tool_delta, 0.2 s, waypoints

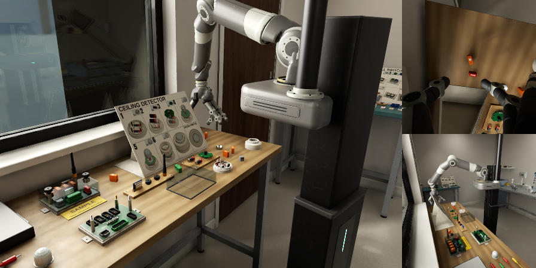R 9 444 1514, 2 100 -3, 86 -3 -51, 69, tips 0 -56 176, 30 125 157, 0 37 178, -30 123 159. Base. Camera 550, 0 32 95, 100 -1 0

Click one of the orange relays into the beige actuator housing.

R507484517497504458480t500512500i500500500m500488500r500501499 B500500500
